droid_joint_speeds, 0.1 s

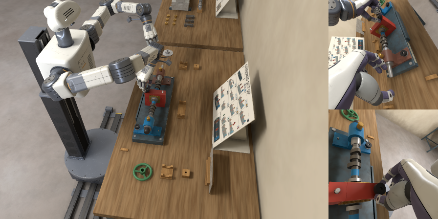R joints 111 -2 -111 82 -55 109 15, 444 1 150, 0 0 -100, -50 -87 0, 11, tips 15 28 125, 16 63 125, 7 44 72, -10 41 64, -21 40 58. L joints 100 90 -84 122 115 -68 -50, 420 323 207, 25 7 -97, -24 97 1, 48, tips 15 -15 124, 24 -78 125, 6 -78 125, -10 -41 66, -22 -39 60. Torso joints 636. Base. Camera 691 -1043 1145, -10 67 -74, 99 14 0

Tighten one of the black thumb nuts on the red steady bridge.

[0.00, 0.01, 0.00, 0.01, 0.00, 0.00, 0.00, 0.89, -0.013, -0.102, 0.025, -0.014, 0.099, 0.029, 0.000, 0.000, 0.000, 0.000, 0.000, 0.000, 0.000, 0.000, 0.000, 0.00, 0.00, 0.00, 0.01, 0.00, 0.00, 0.01, 0.50, 0.000, 0.000, 0.000, 0.000, 0.000, 0.000, 0.000, 0.000, 0.000, 0.000, 0.000, 0.000, 0.000, 0.000, 0.000, 0.000, 0.000, 0.000, 0.00]
